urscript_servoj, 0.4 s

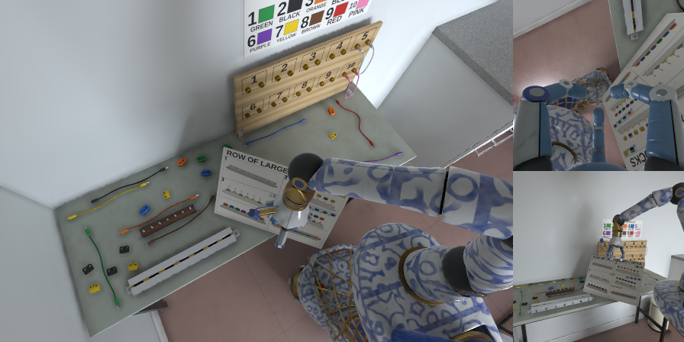R joints -57 19 -7 101 19 63 75, 283 381 301, -21 14 -97, 80 -54 -25, 37, tips 0 -27 133, 23 13 133, -22 13 132. Torso joints 586. Base. Camera 168 519 1016, 38 -16 -91, -29 -96 4
servoj([-0.9949, 0.3331, -0.1271, 1.7610, 0.3369, 1.0995, 1.3063])
rq_move(189)
set_thumb([0.000, -0.027, 0.133])
set_index([0.023, 0.013, 0.133])
set_middle([-0.022, 0.013, 0.132])
set_torso([0.586])
set_base([0.000, 0.000, 0.0000])

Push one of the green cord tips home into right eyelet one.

servoj([-0.9937, 0.3353, -0.1271, 1.7588, 0.3379, 1.1010, 1.3052])
set_index([0.023, 0.014, 0.133])
set_base([-0.012, 0.020, -0.0005])
